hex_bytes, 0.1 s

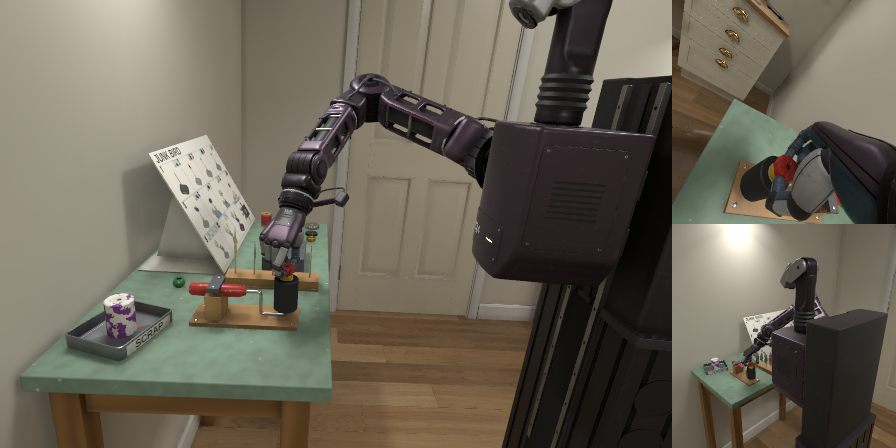R -67 306 646, 0 100 0, -34 0 -94, 12, tips 14 22 90, 14 57 91, 5 37 57, -8 34 51, -18 33 46. Base. Camera 400, 2 30 95, 100 -7 0

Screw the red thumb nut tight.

80B7F17FF8058008A9FFF800800800800800800800800800800800800800800800800800800
